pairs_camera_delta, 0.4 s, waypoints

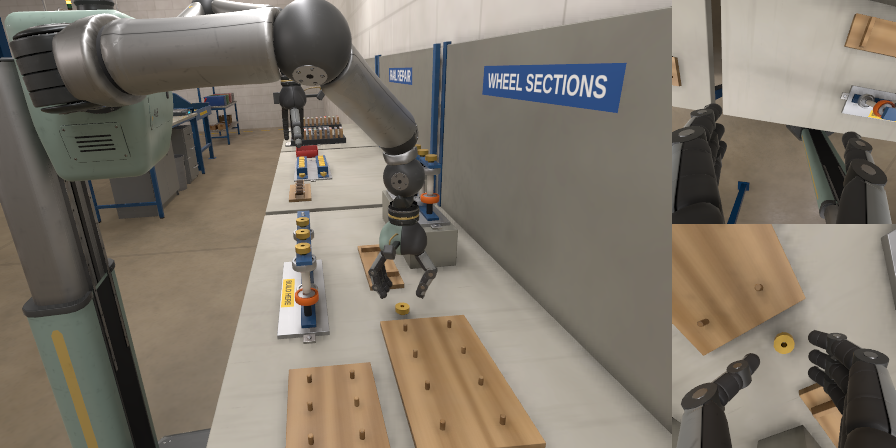R 136 131 860, 5 94 35, -93 -9 35, 54, tips 0 -36 144, 23 35 146, 0 35 147, -23 35 147. L -117 -252 1232, 5 94 35, 18 34 -93, 126, tips 0 76 145, 23 -74 147, 0 -74 147, -23 -74 147. Base. Camera 488, -5 -94 -35

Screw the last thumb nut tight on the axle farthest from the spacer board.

R: position x=+1 y=+2 z=-1 rotation rx=-0.4 ry=-0.2 rz=-0.5 grip=+1 thumb thumb_x=+0 thumb_y=+0 thumb_z=+0 index index_x=+0 index_y=+0 index_z=+0 middle middle_x=+0 middle_y=+0 middle_z=+0 ring ring_x=+0 ring_y=+0 ring_z=+0 | L: position x=+0 y=+0 z=+0 | base forward=+0 left=+0 turn_left=+0.0
